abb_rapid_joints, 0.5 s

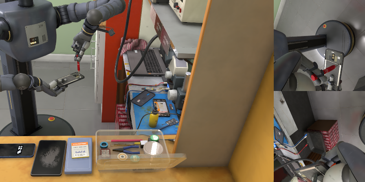R joints 49 66 -72 131 -84 27 -47, 391 -47 912, 8 99 15, 18 14 -97, 2, tips 15 36 124, 22 53 125, 4 53 126, -12 49 120, -27 49 109. L joints 111 27 -93 98 133 -90 -157, 422 11 1038, 9 -61 -78, 73 -50 47, 3, tips 14 -35 124, 22 -52 125, 5 -54 127, -10 -43 56, -22 -42 51. Torso joints 611. Camera 1371 -853 1711, -47 69 -55, 78 61 10
T_ROB_R: MoveAbsJ [48.8,66.1,-72.2,131.0,-84.3,27.2,-46.6], vmax, fine, tool0;
T_ROB_R: g_MoveTo 1.7;
T_ROB_R: Set_thumb [15.3,36.3,124.3];
T_ROB_R: Set_index [21.6,53.2,125.3];
T_ROB_R: Set_middle [3.8,52.8,125.5];
T_ROB_R: Set_ring [-11.8,49.3,120.0];
T_ROB_R: Set_little [-27.4,48.9,108.8];
T_ROB_L: MoveAbsJ [110.9,26.9,-92.8,98.4,133.2,-89.7,-156.6], vmax, fine, tool0;
T_ROB_L: g_MoveTo 2.7;
T_ROB_L: Set_thumb [14.3,-35.1,124.4];
T_ROB_L: Set_index [22.4,-51.6,125.4];
T_ROB_L: Set_middle [5.2,-54.0,126.5];
T_ROB_L: Set_ring [-10.1,-43.3,56.0];
T_ROB_L: Set_little [-21.6,-41.6,50.7];
Set_torso [611.1];

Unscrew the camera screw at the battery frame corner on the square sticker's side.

T_ROB_R: MoveAbsJ [48.8,66.2,-72.1,131.1,-84.1,27.2,-46.6], vmax, fine, tool0;
T_ROB_R: g_MoveTo 0.0;
T_ROB_R: Set_thumb [19.1,65.3,111.3];
T_ROB_R: Set_index [19.2,30.9,113.7];
T_ROB_R: Set_middle [3.3,50.3,124.4];
T_ROB_R: Set_ring [-10.8,44.3,117.0];
T_ROB_R: Set_little [-27.3,48.8,108.8];
T_ROB_L: MoveAbsJ [112.8,29.1,-93.4,102.7,130.4,-84.8,-154.8], vmax, fine, tool0;
T_ROB_L: g_MoveTo 4.5;
T_ROB_L: Set_thumb [14.3,-35.2,124.4];
T_ROB_L: Set_index [22.9,-62.2,128.6];
T_ROB_L: Set_middle [5.2,-45.4,122.2];
T_ROB_L: Set_ring [-10.2,-43.8,55.6];
T_ROB_L: Set_little [-20.9,-41.5,51.1];
Set_torso [610.1];
